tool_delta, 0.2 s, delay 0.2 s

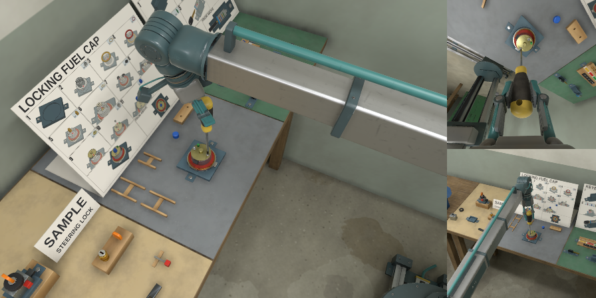R -35 623 543, 32 94 7, -23 1 97, 32. Base. Camera 828, 1 81 58, 100 -1 0

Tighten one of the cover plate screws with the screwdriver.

R499500496462500392488 B500500500
